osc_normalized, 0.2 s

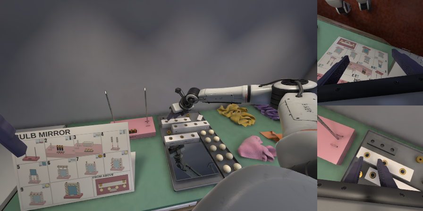R 543 -467 100, 51 -1 -86, -17 -98 -9, 42. L 413 153 380, 0 0 -100, 0 100 0, 128. Base. Head -37 33. Camera 141 -54 567, 67 -51 -55, -60 -80 0

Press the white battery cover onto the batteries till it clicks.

[-0.064, -0.193, -0.008, 0.007, 0.041, -0.218, 0.35, 0.000, 0.000, 0.000, 0.000, 0.000, 0.000, -1.00, 0.000, 0.000, 0.000, 0.000, 0.000]
